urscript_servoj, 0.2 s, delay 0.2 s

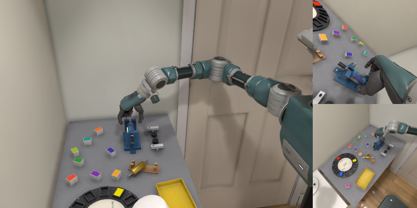R joints 86 71 -81 98 67 -66 28, 588 -362 969, 0 -12 -99, 100 2 0, 40, tips 15 9 124, 15 85 125, 7 43 74, -10 40 66, -21 39 60. Torso joints 639. Base. Camera 618 596 1610, -12 -85 -50, -99 14 1
servoj([1.5033, 1.2388, -1.4062, 1.7187, 1.1617, -1.1459, 0.4824])
rq_move(148)
set_thumb([0.015, 0.009, 0.124])
set_index([0.015, 0.085, 0.125])
set_middle([0.007, 0.043, 0.074])
set_ring([-0.010, 0.040, 0.066])
set_little([-0.021, 0.039, 0.060])
set_torso([0.639])
set_base([0.000, 0.000, 0.0000])

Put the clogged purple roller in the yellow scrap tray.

servoj([1.4425, 1.2423, -1.4229, 1.7191, 1.1203, -1.0794, 0.5096])
rq_move(191)
set_thumb([0.015, 0.019, 0.124])
set_index([0.015, 0.073, 0.125])
set_middle([0.007, 0.043, 0.073])
set_little([-0.021, 0.040, 0.059])
set_base([0.000, 0.000, 0.0003])
